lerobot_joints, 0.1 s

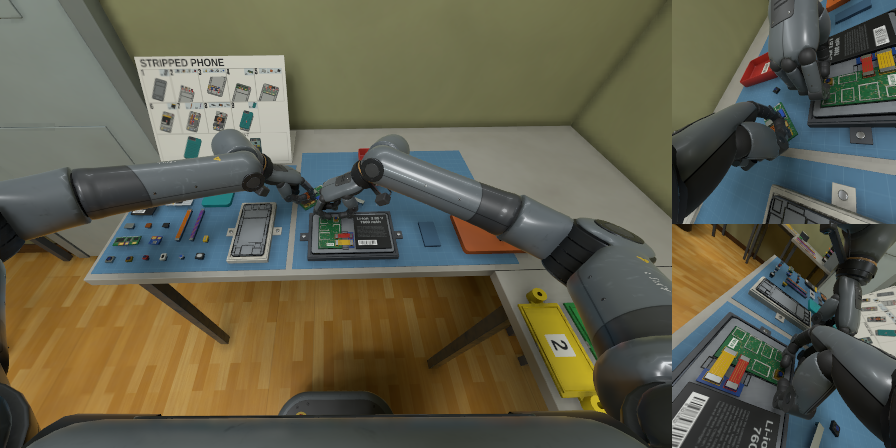R joints 53 43 -56 99 83 -59 -27, 556 0 826, 0 2 -100, 13 99 2, 6, tips 17 30 108, 25 62 109, 6 44 73, -13 41 64. L joints 66 62 -78 104 78 -41 8, 602 118 827, -4 5 -100, -64 77 6, 0, tips 35 -77 95, 29 -110 121, 6 -40 65, -13 -38 59. Torso joints 590. Base. Head 0 52. Camera 126 0 1338, 62 0 -78, -1 -100 0
{"right_j1.pos": 52.7, "right_j2.pos": 42.6, "right_j3.pos": -56.0, "right_j4.pos": 99.0, "right_j5.pos": 83.4, "right_j6.pos": -58.6, "right_j7.pos": -26.6, "right_grip.pos": 6, "right_thumb_x.pos": 17.4, "right_thumb_y.pos": 30.3, "right_thumb_z.pos": 107.7, "right_index_x.pos": 25.3, "right_index_y.pos": 62.1, "right_index_z.pos": 109.4, "right_middle_x.pos": 5.6, "right_middle_y.pos": 43.6, "right_middle_z.pos": 73.5, "right_ring_x.pos": -13.3, "right_ring_y.pos": 41.3, "right_ring_z.pos": 64.1, "left_j1.pos": 66.3, "left_j2.pos": 62.4, "left_j3.pos": -78.2, "left_j4.pos": 104.0, "left_j5.pos": 77.9, "left_j6.pos": -41.2, "left_j7.pos": 7.9, "left_grip.pos": 0, "left_thumb_x.pos": 35.2, "left_thumb_y.pos": -77.2, "left_thumb_z.pos": 94.8, "left_index_x.pos": 29.5, "left_index_y.pos": -109.6, "left_index_z.pos": 120.9, "left_middle_x.pos": 5.6, "left_middle_y.pos": -40.2, "left_middle_z.pos": 64.8, "left_ring_x.pos": -13.0, "left_ring_y.pos": -37.6, "left_ring_z.pos": 59.1, "t1.pos": 590.1, "forward.pos": 0.0, "left.pos": 0.0, "turn_left.pos": 0.0, "pan.pos": -0.3, "tilt.pos": 51.6}

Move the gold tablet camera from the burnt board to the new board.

{"right_j1.pos": 50.8, "right_j2.pos": 43.8, "right_j3.pos": -54.0, "right_j4.pos": 100.2, "right_j5.pos": 84.9, "right_j6.pos": -56.6, "right_j7.pos": -26.5, "right_grip.pos": 1, "right_thumb_x.pos": 17.4, "right_thumb_y.pos": 34.3, "right_thumb_z.pos": 107.7, "right_index_x.pos": 25.3, "right_index_y.pos": 57.6, "right_index_z.pos": 109.4, "right_middle_x.pos": 5.6, "right_middle_y.pos": 43.5, "right_middle_z.pos": 74.9, "right_ring_x.pos": -13.3, "right_ring_y.pos": 40.3, "right_ring_z.pos": 66.6, "left_j1.pos": 66.3, "left_j2.pos": 62.4, "left_j3.pos": -78.2, "left_j4.pos": 104.0, "left_j5.pos": 78.0, "left_j6.pos": -41.2, "left_j7.pos": 7.9, "left_grip.pos": 0, "left_thumb_x.pos": 35.7, "left_thumb_y.pos": -77.2, "left_thumb_z.pos": 94.8, "left_index_x.pos": 29.6, "left_index_y.pos": -109.8, "left_index_z.pos": 120.8, "left_middle_x.pos": 5.6, "left_middle_y.pos": -39.9, "left_middle_z.pos": 65.4, "left_ring_x.pos": -12.8, "left_ring_y.pos": -37.5, "left_ring_z.pos": 59.6, "t1.pos": 590.1, "forward.pos": 0.0, "left.pos": 0.0, "turn_left.pos": 0.0, "pan.pos": -0.3, "tilt.pos": 51.4}
